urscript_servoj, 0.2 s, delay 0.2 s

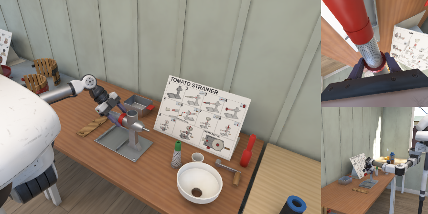R joints -81 83 87 102 64 69 -99, 728 117 151, 22 -62 -76, 96 0 28, 58. Torso joints 661. Base. Camera 78 -457 814, 71 41 -57, 52 -85 4
servoj([-1.4138, 1.4418, 1.5213, 1.7781, 1.1207, 1.2004, -1.7363])
rq_move(120)
set_torso([0.661])
set_base([0.000, 0.000, 0.0000])

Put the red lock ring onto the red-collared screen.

servoj([-1.7144, 1.0950, 1.5616, 2.0447, 1.3756, 0.7842, -1.2572])
rq_move(129)
set_base([0.000, 0.000, -0.0003])
